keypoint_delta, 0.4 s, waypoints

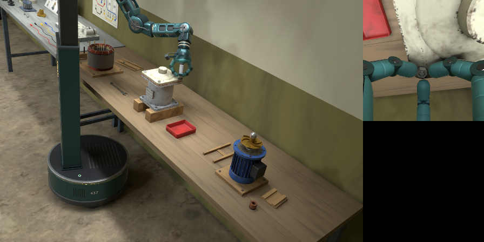R 93 760 1735, 0 100 1, 1 -1 100, 19, tips 0 -19 137, 14 8 137, -15 9 137. Base. Camera 986, 7 51 86, 99 -13 0

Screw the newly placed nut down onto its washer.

R499499499533500508469501490t500501500i501500500m499500500 B500500500
